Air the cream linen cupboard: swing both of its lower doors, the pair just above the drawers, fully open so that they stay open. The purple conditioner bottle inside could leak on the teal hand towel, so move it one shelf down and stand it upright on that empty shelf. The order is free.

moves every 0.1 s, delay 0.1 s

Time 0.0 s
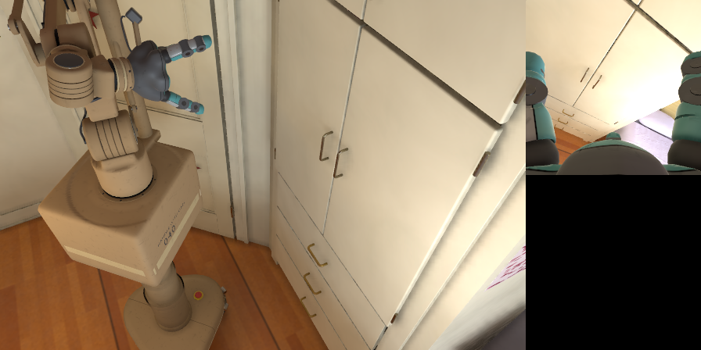C548 R458612422582524552554498416133t500420620i570540620m430540620e377606496

hold
R504503501499500501500t500504500i497498500m503498500
R510509502498500503500t500507500i494496500m506496500
R518517504497500506500t500510500i491495500m509495500
R526526505496501508500t500511499i491495499m509495499
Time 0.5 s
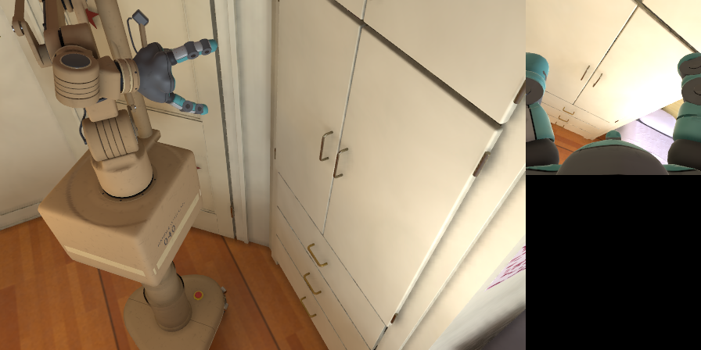C548 R462616423581529552554498416126t500426620i563537620m437537620e374605494

R532533507495501510500t500511499i491495499m509495499
R535538508494501511500t500511499i491495499m509495499
R537541508494502511500t500511500i491495500m509495500
R537543508495502509500t500511500i490494500m510494500
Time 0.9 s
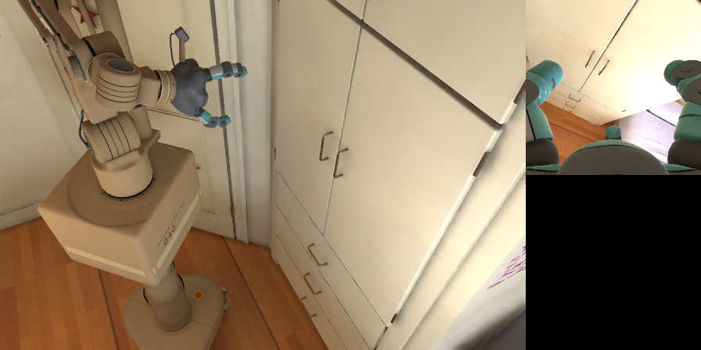C548 R475629426577542549554500416104t500438619i554531619m446531619e368604487

R535543509496502508500t500512500i489494500m511494500
R534543510496503506500t500512500i490494500m510494500
R535543511497503505500t500512500i490494500m510494500
R534543512498504504500t500512500i490494500m510494500
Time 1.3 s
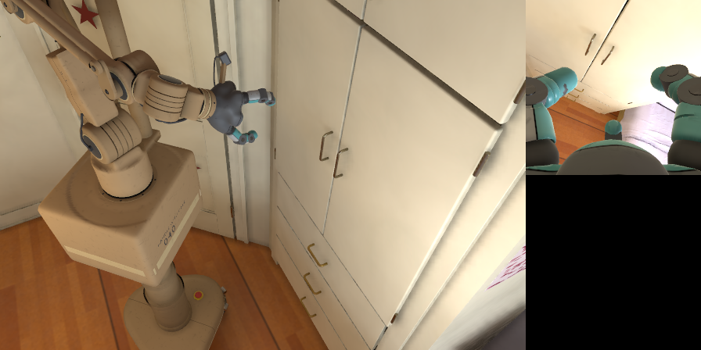C548 R490648429573552544551500414078t500452619i543525620m457525620e366600474

R534544512499504503500t500512500i490494500m510494500
R534544513499504501500t500512500i489494500m511494500
R534544515499504500500t500510500i489494500m511494500
R533543516500504500500t500505500i495497500m505497500
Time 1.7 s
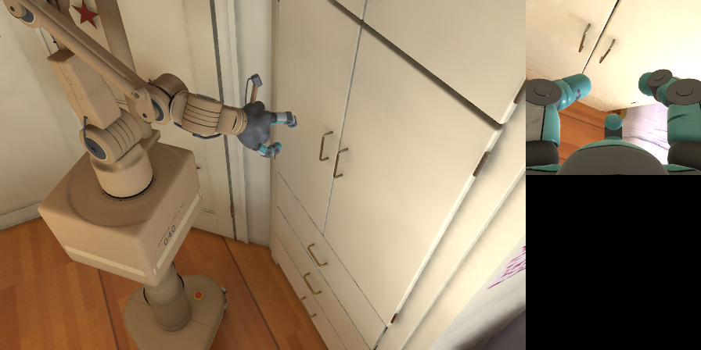C548 R505666435574555539547501411053t500465620i533519620m467519620e376595461

R532543516500504499500t500504500i495497500m505497500
R532543516500504498500t500502499i496498498m504498498
R531542516501505497500t500508497i490494495m510494495
R528538516501504497500t500501500i499499500m501499500
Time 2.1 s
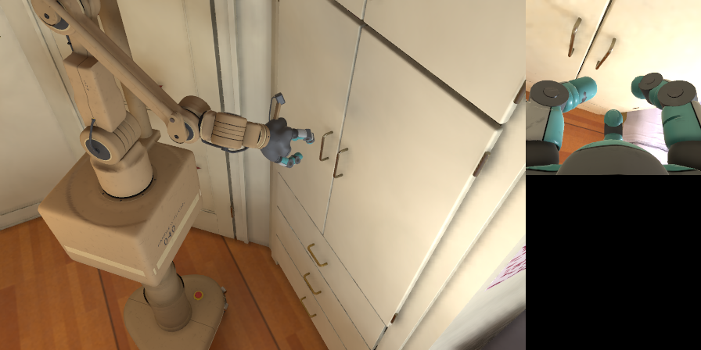C548 R518684442577553535541500409040t500470619i527515619m473515619e396593451

R522531514501503497500t500504499i495497498m505497498
R516523510501503498500t500497502i503501502m497501502
R509513506501502499500
R503505502t500497501
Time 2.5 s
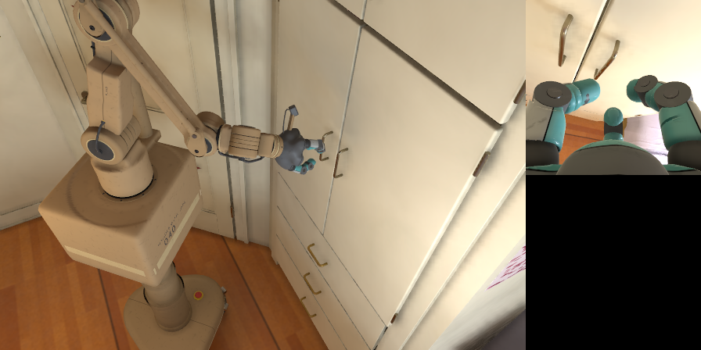C548 R528696447581549532536500407035t500472619i524514619m476514619e418597446

hold
hold
R501500500
R505505501
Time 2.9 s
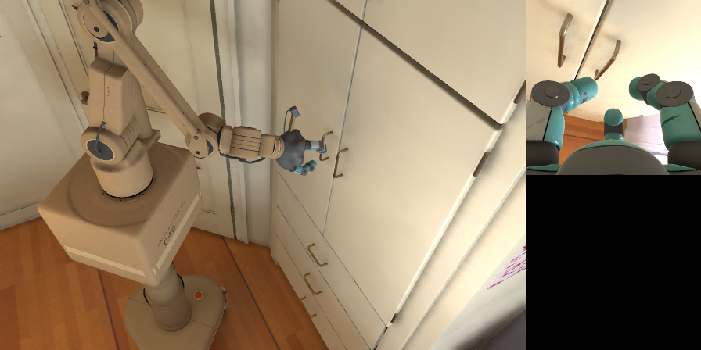C548 R527697447581549532537500407038t500471619i525515619m475515619e419597445

R509512503
R515520505499499501500
R520525506499498502500
R524526507
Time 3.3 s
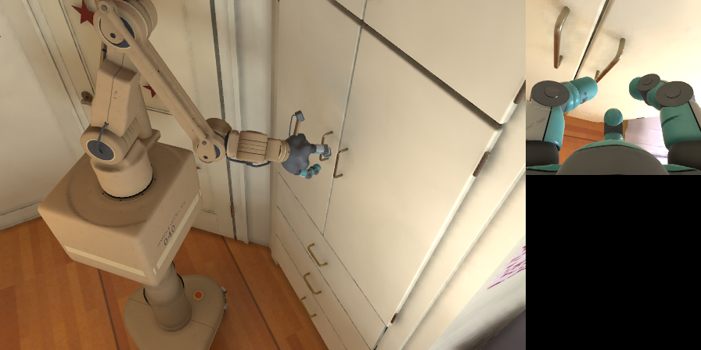C548 R532703449581550532537500407038t500471619i525515619m475515619e426600444

R525524509500498501500
R523519510500498500500
R521514509t500501500i499499500m501499500
R517510507500499500500t500505500i496498500m504498500
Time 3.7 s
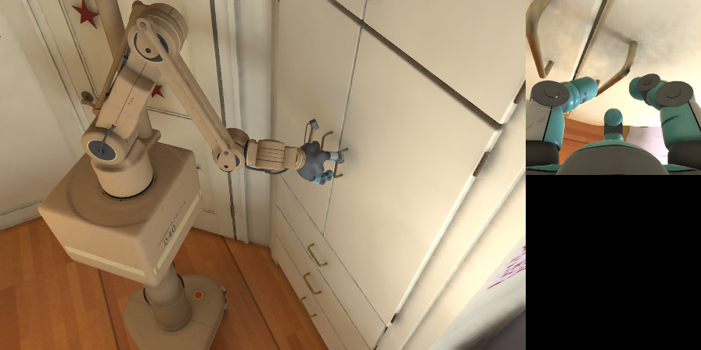C548 R542712452579550534540500408038t500471619i525515619m475515619e440607443

R513507506500499500500t500508500i493496500m507496500
R506504503t500511500i491495503m509495503
R502501501t500511500i489494502m511494502
Rt500507496i489494495m511494495
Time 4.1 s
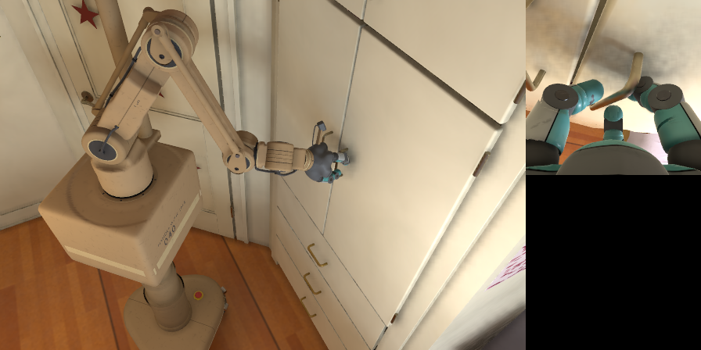C548 R547715454579550535541500409024t500479620i520512622m480512622e446611444

R499499500t500501500i497498499m503498499
Ri497498499m503498499
Rt500507496i494496496m507496496
Rt500516489i481489483m520488483
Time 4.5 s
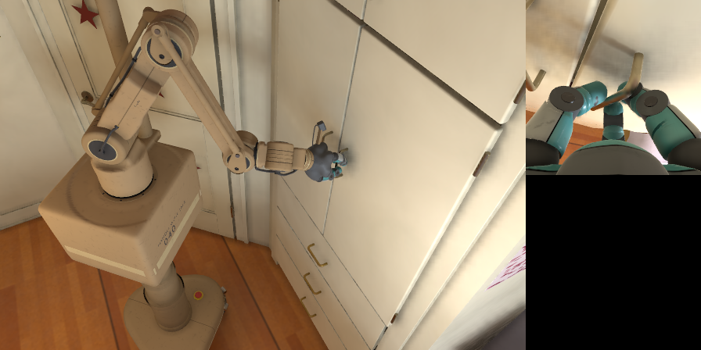C548 R547715454579550535541500409014t500481620i514508622m485508622e446611444

Rt500523481i474485469m527484468
Rt500521482i479488475m525486470
R498498499i482489478m523487473
Rt500516486i483490479
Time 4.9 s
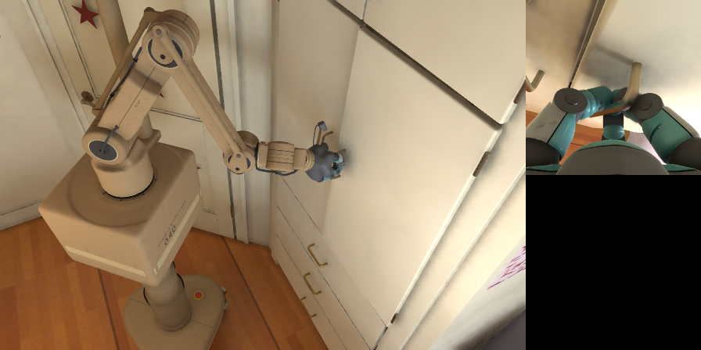C548 R548715454579550535541500409000t500491614i505503615m491505617e446611444

Rt500510491i485491483m519489478
Rt500512489i483490479m521488475
Rt500511491i484491482m519489478
R495499498t500508494i488493488m515491485
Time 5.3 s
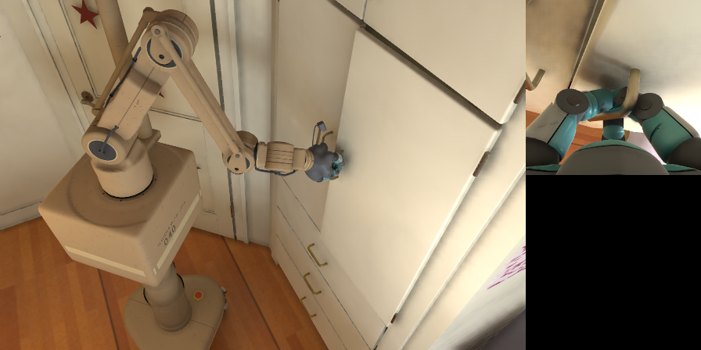C548 R547715454579550535541500409000t500490615i506503615m492505617e446611444

R489499495500499500500t500504497i493496494m510494491
R482499489t500507495i490494491m513493488
R474499483500499500500t500509492i488493487m515491484
R468499477500498500500t500511491i485492484m518490481
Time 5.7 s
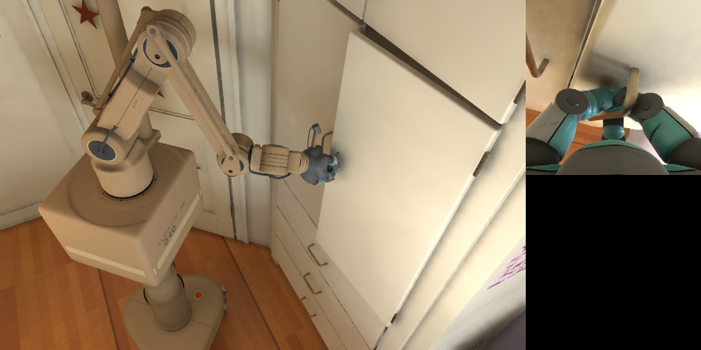C548 R542715451579550536542500409000t500490615i506504616m491505618e444610442

R464499471t500512489i483490481m520488478
R462499467500499500500t500513489i482490480m521488477
R463499465500499500500
R465499463500499501500
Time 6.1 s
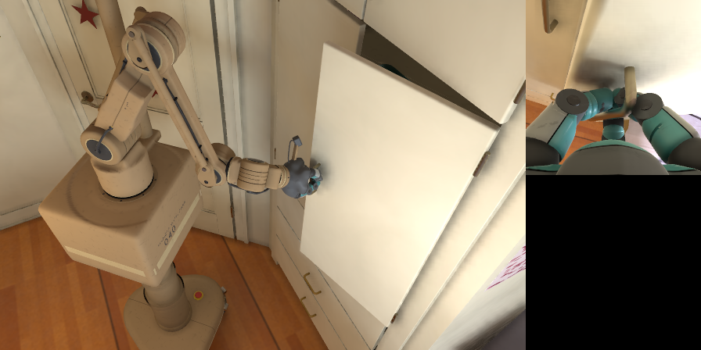C548 R527715436578550538544499410000t500490615i506504616m491505618e438607434

R466499462500499501500
R469499462t500512489
R473499465i482490481
R477499472t500510491i485491484m518490481
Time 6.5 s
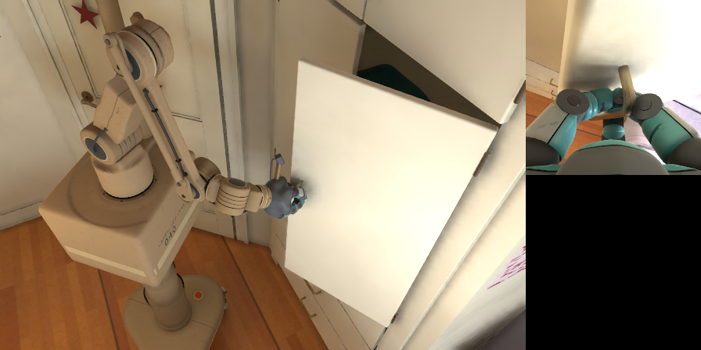C548 R517715421578550538545499411000t500490615i506504616m491505618e434607427

R482499480t500499498i498499495m505497492
R486498488500500501500t500486503i513508502m489506500
R488497495t500485503i519511503m482510503
R489497499t500484505m482510502
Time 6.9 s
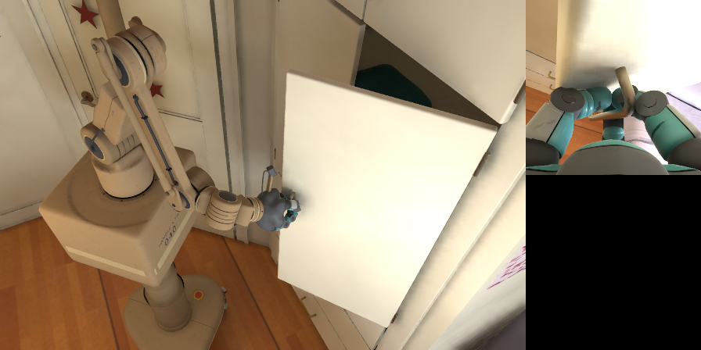C548 R513715413577550539545500411007t500484616i510506616m488507618e431607422

R491497500t500486504m485509501
R492496497t500493502m492505500
R491493493499500502500t500498500i503502501m498501500
R484490494499499503500m502499500
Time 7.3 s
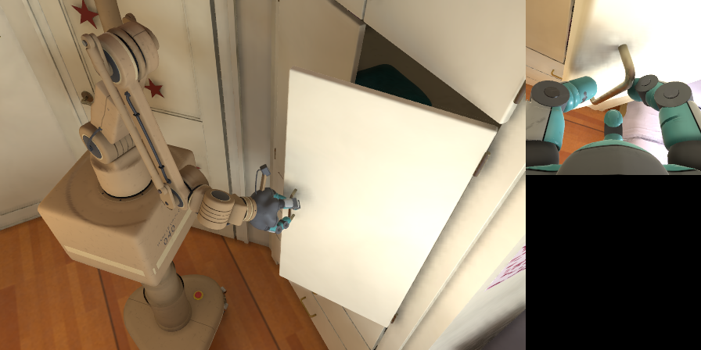C548 R509713412577550539545500411040t500470620i524514619m472516619e429606423

R476487500498499504500
R470485511498499505500
R467484524498498505500
R471485534498498505500
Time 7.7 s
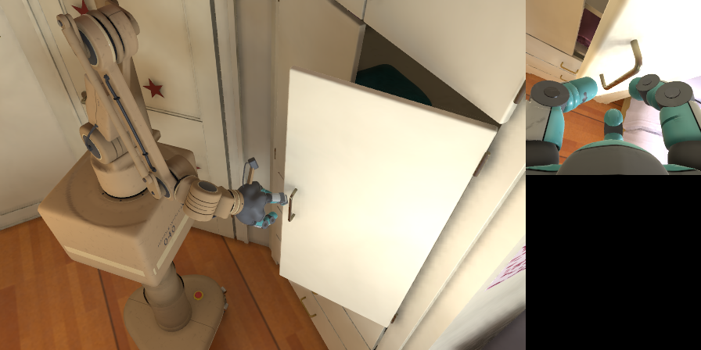C548 R498708414573556539546500411038t500471619i525514619m474515619e419600429

R479486541498499505500
R492488544497500504500
R507490545497502503500
R521493544497505501500
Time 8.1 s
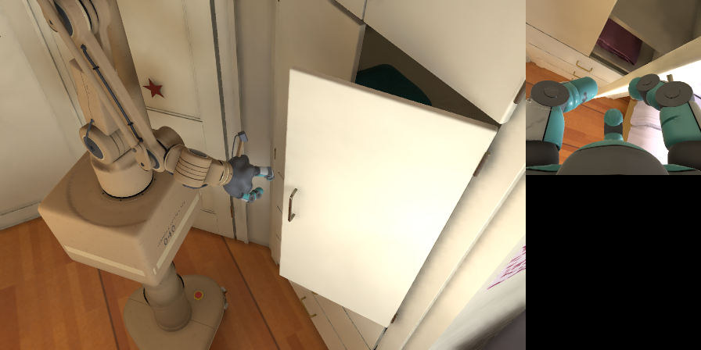C548 R492702431569563537547500412038t500471619i525514619m474515619e403594444

R531495542496509499500
R538496536494513498500
R542497527494516496500
R543498516493517495500
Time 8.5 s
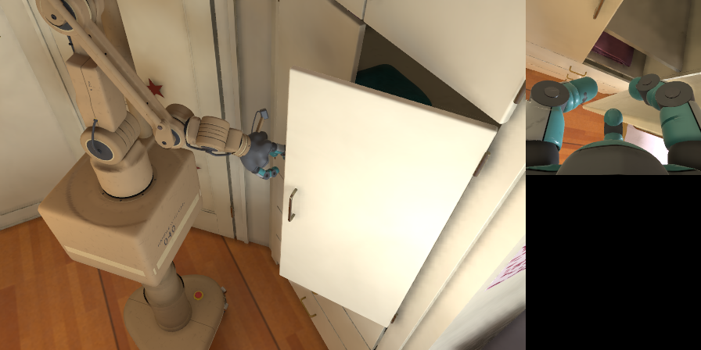C548 R505701447573565521533493406038t500471619i525515619m474515619e398593450

R541500505493517495500
R535501494493516495500
R527502483494515495500
R516503473494513496500
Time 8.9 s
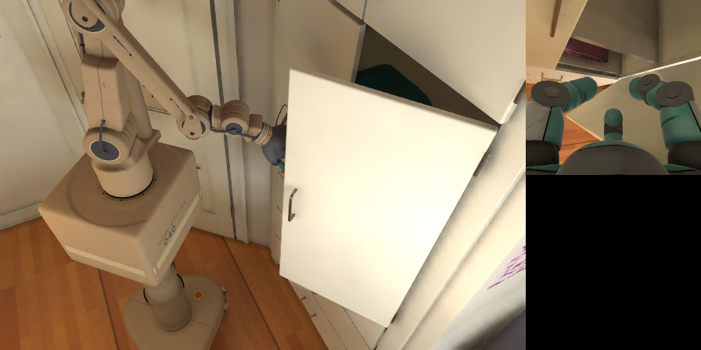C548 R521701448580561497510482402038t500471619i525515619m474515619e409595451

R506504465494512497500
R496505459494511498500
R487506455495509499500
R483507450496507500500
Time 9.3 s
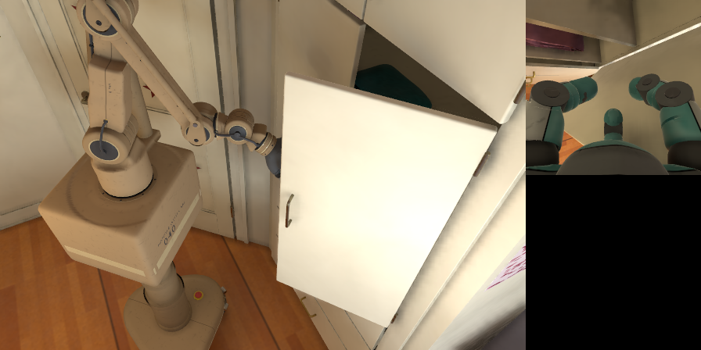C548 R522702433580556480494474404038t500471619i525515619m474515619e416596450

R484508446496506501500
R489508443497505501500
R496508442
R502507442500501501500
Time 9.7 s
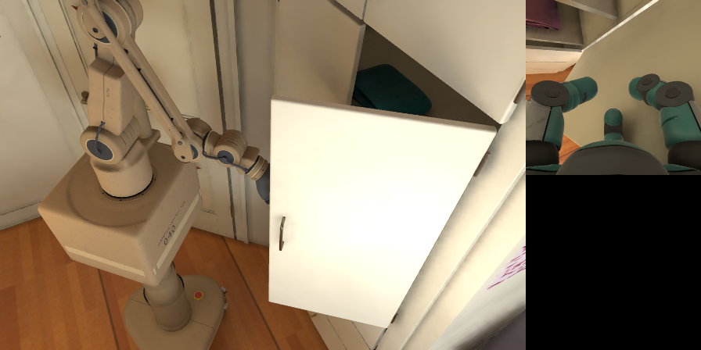C548 R516706408578556472487470406038t500471619i525515619m474515619e420598442

R508505442
R512504444501499501500
R514503448502497500500
R516502451503496500500
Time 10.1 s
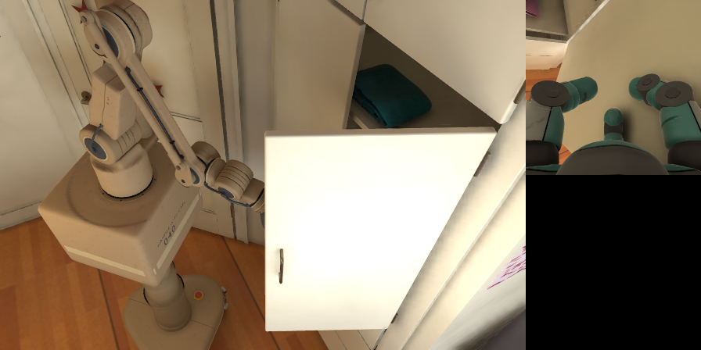C548 R520708388578557474489471405038t500471619i525515619m474515619e424600435

R517500454503496500500
R517500459503496499500
R517500464503496499500
R516499470503496500500
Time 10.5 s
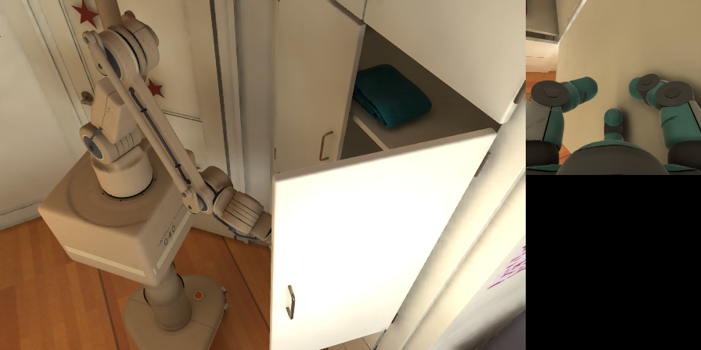C548 R527708370579558481495476403038t500471619i525514619m475515619e428605424

R515499474503496500500
R513499478503496499500
R512499482502496499500
R510499485502497500500
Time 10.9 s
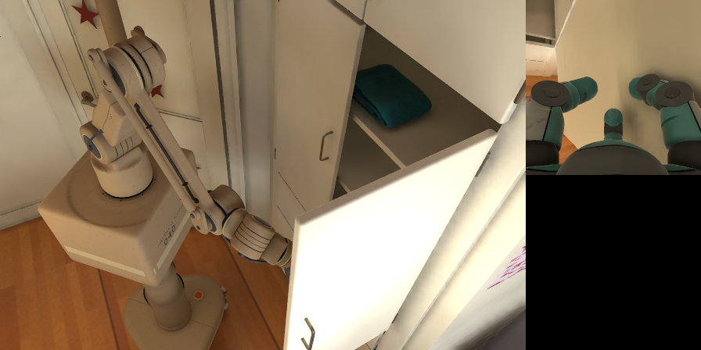C548 R533708359581558489501480402038t500471619i525514619m475515619e432610417

R509499488502498500500
R507500491
R506500493501499500500
R503500496
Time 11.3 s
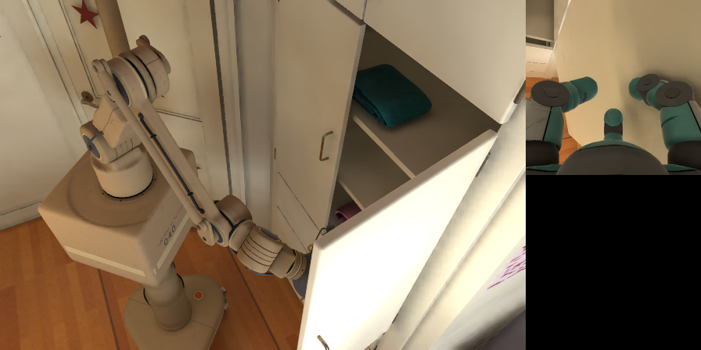C548 R537708354581558492503482402038t500471619i525514619m475515619e434613413

R501499498
hold
hold
hold
R499500508500498500500
